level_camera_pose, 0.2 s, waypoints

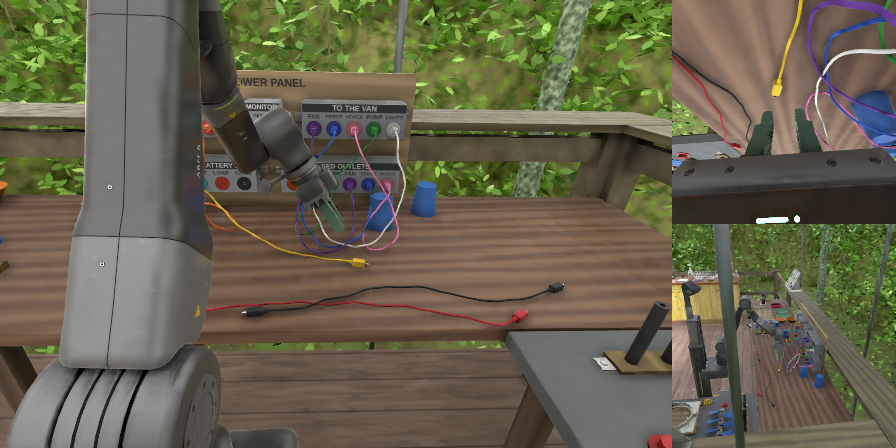R 10 341 666, 53 85 2, -4 0 100, 24. Base. Camera 443, 1 46 89, 100 -2 0
R503585416553585502496500600024 B500500500

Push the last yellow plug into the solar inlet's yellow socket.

R511592415552585494512500599024
